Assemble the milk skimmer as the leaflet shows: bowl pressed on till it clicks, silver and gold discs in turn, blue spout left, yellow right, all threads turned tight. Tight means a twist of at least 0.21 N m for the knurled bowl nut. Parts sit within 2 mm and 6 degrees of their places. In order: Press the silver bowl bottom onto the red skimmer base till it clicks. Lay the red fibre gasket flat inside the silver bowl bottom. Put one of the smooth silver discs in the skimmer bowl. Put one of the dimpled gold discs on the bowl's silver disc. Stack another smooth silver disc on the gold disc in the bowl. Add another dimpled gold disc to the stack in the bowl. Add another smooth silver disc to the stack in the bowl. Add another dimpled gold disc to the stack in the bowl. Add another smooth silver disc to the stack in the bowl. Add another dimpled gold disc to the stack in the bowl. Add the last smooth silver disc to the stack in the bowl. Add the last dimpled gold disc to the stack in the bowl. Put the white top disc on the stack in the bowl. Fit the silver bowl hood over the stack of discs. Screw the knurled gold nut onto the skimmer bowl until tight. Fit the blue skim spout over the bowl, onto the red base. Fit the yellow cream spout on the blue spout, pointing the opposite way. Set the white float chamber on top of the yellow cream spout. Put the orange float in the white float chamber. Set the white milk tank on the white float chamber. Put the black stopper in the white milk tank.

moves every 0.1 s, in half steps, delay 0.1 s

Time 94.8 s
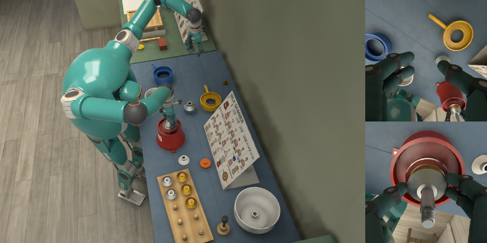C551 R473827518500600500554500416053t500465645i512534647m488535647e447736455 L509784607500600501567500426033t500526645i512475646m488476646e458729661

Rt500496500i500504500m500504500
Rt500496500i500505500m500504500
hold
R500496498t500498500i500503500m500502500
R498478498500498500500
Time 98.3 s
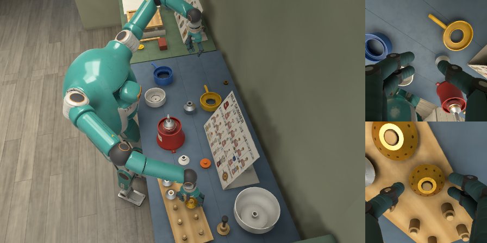C551 R499855415502600500598498478063t500459645i512540647m488540647e430767427 L509784607500600500567500426033t500526645i512475646m488476646e458729661

R502506500t500505500i500495500m500495500
R500502500t500501500i500499500m500499500
Rt500501500i500499500m500499500
Rt500501500i500499500m500499500
R500498500
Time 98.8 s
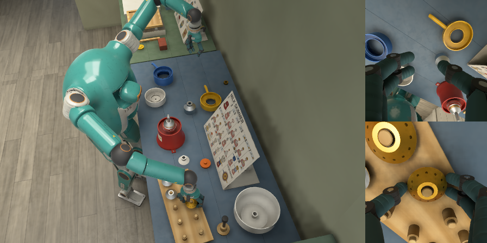C551 R499858415502600499598498478055t500464645i512536647m488536647e431769428 L509784607500600500567500426033t500526645i512475646m488476646e458729661

R500492500
R500486500t500501500
Rm500499500
R500496500i500499500
hold
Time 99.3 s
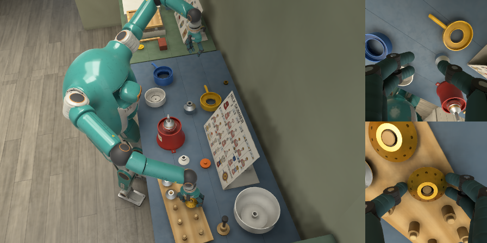C551 R499856416502600499598498478054t500464645i512535647m488535647e430768427 L509784607500600500567500426033t500526645i512475646m488476646e458729661

hold
R500482500
R500464504500502500500
R496450518500506500500e490456486
R488446538500512502500e486446484
R480442566500518502500e482440482
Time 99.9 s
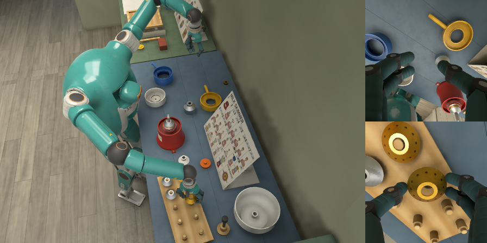C551 R499848418502600499597498475054t500464645i512535647m488535647e429762425 L509784607500600500567500426033t500526645i512475646m488476646e458729661

R474444590502520502500e482440486
R472444600502522500500
R470444606500522502500
R470446608500522502500
R472448606502524502500
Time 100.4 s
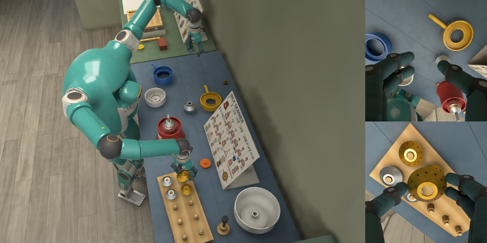C551 R492832444502600499590498457054t500464645i512535647m488535647e425746422 L509784607500600500567500426033t500526645i512475646m488476646e458729661

R470448606502524502500e512454520
R470448608502522502500e518452528
R470450608500522502500
R470452608500522502500
R472452608500522502500
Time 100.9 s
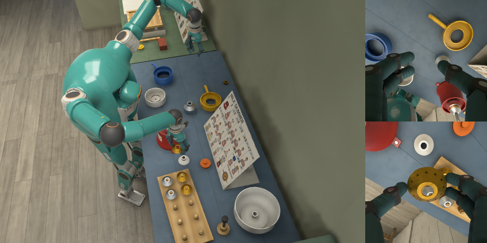C551 R484818473501600499579499439054t500464645i512535647m488535647e428734428 L509784607500600500567500426033t500526645i512475646m488476646e458729661

R472452608502524502500
R470454610502524500500
R470458608500522500500e530460562
R470466608500522502500e532462572
R472480604500522502500
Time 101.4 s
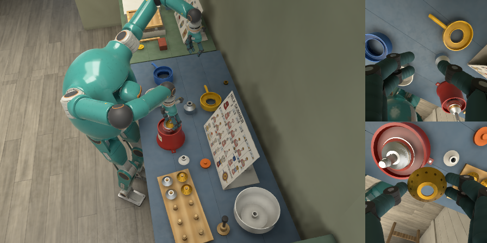C551 R477806503501600499564499423054t500464645i512535647m488535647e436724442 L509784607500600501567500426033t500526645i512475646m488476646e458729661

R480510576500518500500
R490538544502514500500
R496546518
R500536506502504500500
R500520502
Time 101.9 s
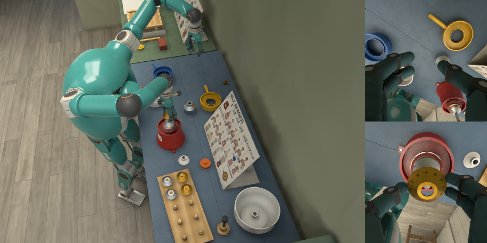C551 R473812518500600500554500416054t500464645i512535647m488535647e443724455 L509784607500600501567500426033t500526645i512475646m488476646e458729661

R500508500500500500500
hold
R500500498
hold
hold
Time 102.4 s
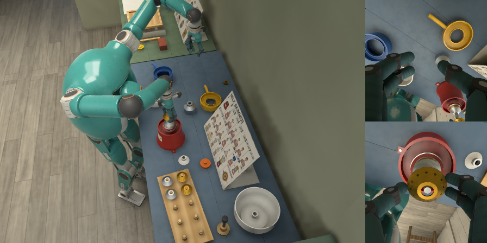C551 R473814518500600500554500416054t500464645i512535647m488535647e444725455 L509784607500600500567500426033t500526645i512475646m488476646e458729661

R498508500
R498518500
R498522498
R500522498
R500526500
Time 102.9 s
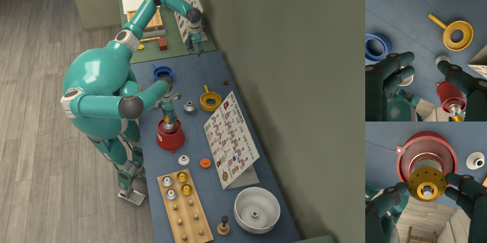C551 R473817517500600500554500416054t500464645i512535647m488535647e444727455 L509784607500600500567500426033t500526645i512475646m488476646e458729661

R500532500
R500534500t500501500i500499500m500499500e508514508
R500532500t500501500
R500520500t500499500i500501500m500501500
R498510500t500496500i500503500m500503500
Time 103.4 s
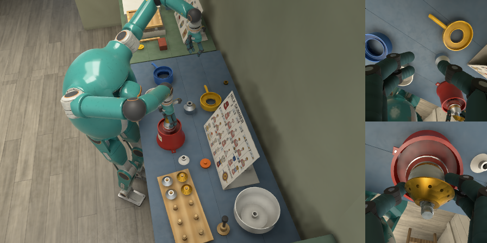C551 R473825517500600500554500416052t500465645i512534647m488534647e446731456 L509784607500600500567500426033t500526645i512475646m488476646e458729661

R500502500t500495500i500505500m500505500
Rt500495500
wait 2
Rt500496500i500504500m500504500
R500496500t500496500i500505500m500505500
R500480500i500504500
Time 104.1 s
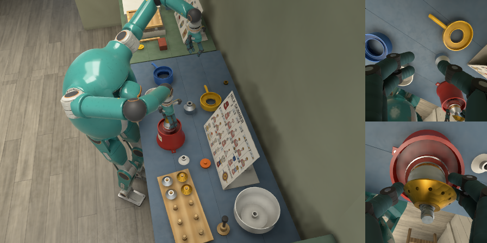C551 R473826517500600500554500416064t500459645i512539647m488540647e447732456 L509784607500600500567500426033t500526645i512475646m488476646e458729661

R502462500
R504454500
R504454500500498500500t500501500
R502464500500482500500t500502500i500499500m500499500
R500476500500464500500i500498500m500498500
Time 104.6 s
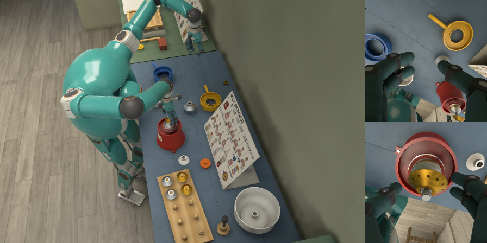C551 R473817517500600500554500416070t500456645i512543647m488543647e445727455 L509784607500600500567500426033t500526645i512475646m488476646e458729661

R498482500500448500500i500499500m500499500e496496496
R496482500500442500500i500498500m500498500e496496496
R498484500500448500500i500499500e496498494
R498490500500462502500
R500494500500480500500
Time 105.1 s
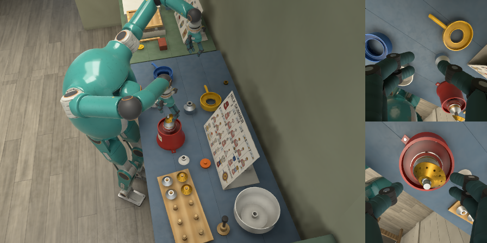C551 R473811517500600500585500447067t500458645i512541647m488542647e443726453 L509784607500600500567500426033t500526645i512475646m488476646e458729661

R500498500500494500500
hold
hold
Rt500504500i500496500m500496500
R500502500t500512500i500488500m500488500
Rt500512500i500488500m500488500
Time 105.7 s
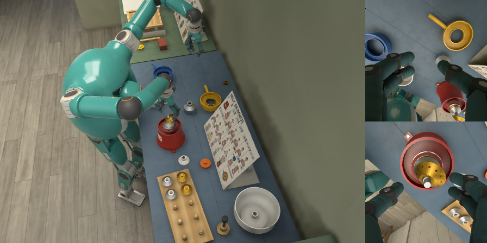C551 R472810517500600500589500455063t500459645i512540647m488540647e443726453 L509784607500600500567500426033t500526645i512475646m488476646e458729661

Rt500512500i500488500m500488500
Rt500505500i500496500m500496500
Rt500501500
R500502500t500503500i500496500m500496500
R500506500t500505500i500495500m500494500
R500508500i500495500
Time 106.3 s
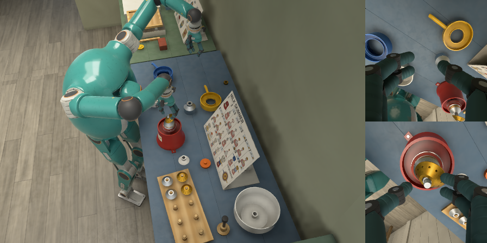C551 R473811517500600500589500455039t500472645i512528647m488528647e443726453 L509784607500600500567500426033t500526645i512475646m488476646e458729661

R500510500t500501500i500498500m500498500
R500510500t500501500i500498500m500498500
R500510500t500501500
R500510500
R500510500
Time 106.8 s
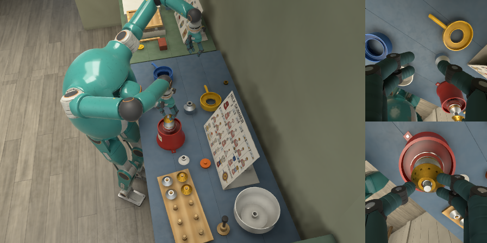C551 R472813517500600500589500455029t500476645i512523647m488522647e444728453 L509784607500600500567500426033t500526645i512475646m488476646e458729661

R500510500
R500510500
R500510500
hold
hold
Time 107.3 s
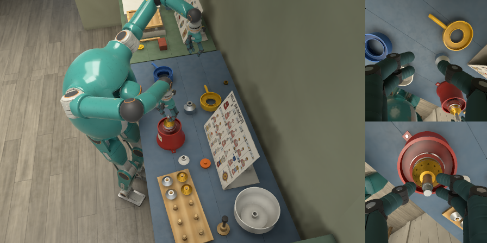C551 R472816517500600500589500455028t500477645i512522647m488522647e445729453 L509784607500600500567500426033t500526645i512475646m488476646e458729661

hold
R500502500
R500490498t500492500i500508500m500509500
R500468498t500483500i500516500m500517500
R502456478500504500500t500483500i500517500m500517500
R502464440500506500500t500489500
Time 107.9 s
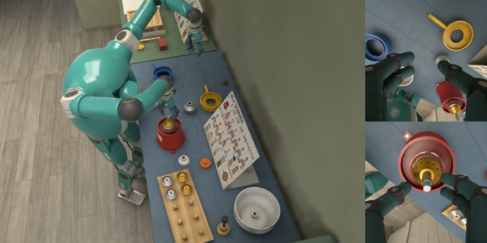C551 R473813517500600500589500455042t500470646i512529647m488529647e444728453 L509784607500600500567500426033t500526645i512475646m488476646e458729661

R502488406500508500500e456490430
R502516386500510500500e450504424
R504536380500510500500
R504544380500510500500
R504550380498510500500
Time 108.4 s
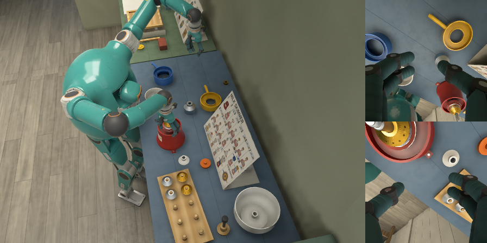C551 R473812492501600500585499448064t500459646i512540647m488540647e432727435 L509784607501600500567500426033t500526645i512475646m488476646e458729661

R506550382498510498500e452526444
R504552382500510498500e452526452
R504552382500510500500e454530458
R506552382498510500500e460530464
R504558384498512500500e466534470
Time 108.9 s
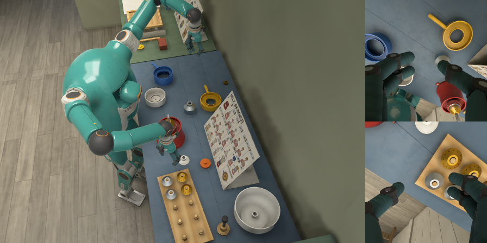C551 R474827456501600500580499439064t500459646i512540647m488540647e418736420 L509783607501600500567500426033t500526645i512475646m488476646e458729661

R504558390500512498500e470536474
R506552396500510498500e476532480
R502556418498508500500
R502550448498506498500
R502532476
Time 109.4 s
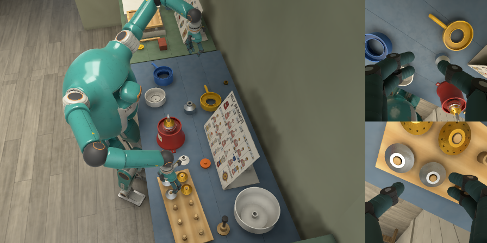C551 R475843430501600499574499432064t500459646i512540647m488540647e412745414 L509784607500600501567500426033t500526645i512475646m488476646e458729661

R500516492
hold
hold
hold
R502514500
R504530500
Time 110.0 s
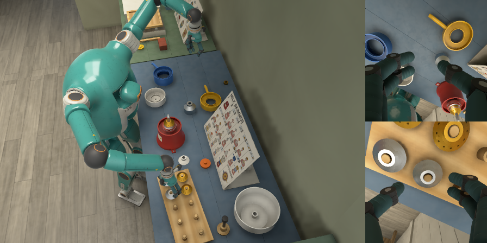C551 R475846428501600499573498432064t500459646i512540647m488540647e412748414 L509784607500600500567500426033t500526645i512475646m488476646e458729661

R504538500
R504534498
R500532498
R500530500t500504500i500496500m500496500
R500520500t500505500i500495500m500495500
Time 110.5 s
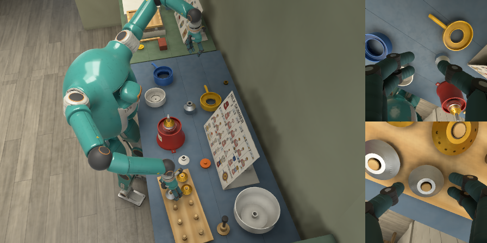C551 R476855427501600499573498432064t500459646i512540647m488540647e414754414 L509784607500600500567500426033t500526645i512475646m488476646e458729661

Rt500505500i500495500
Rt500504500i500495500m500495500
Rt500502500i500499500m500498500
Ri500499500
Rt500502500
R500492500
